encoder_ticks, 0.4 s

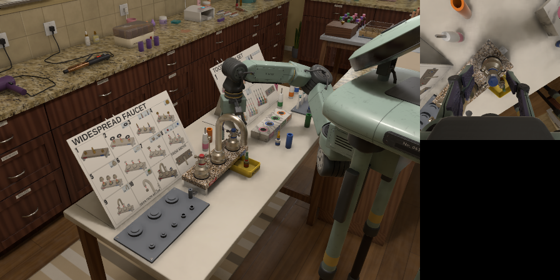R joints 45 109 -66 115 -62 103 -73, 596 114 978, 0 0 -100, -51 -86 0, 66. Torso joints 580. Base. Camera -210 918 1664, 64 -55 -54, -65 -76 0
2565,3285,1302,3353,1341,3218,1217,66,580,0,0,2048

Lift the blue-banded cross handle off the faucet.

2564,3285,1302,3353,1342,3218,1217,26,580,0,0,2048
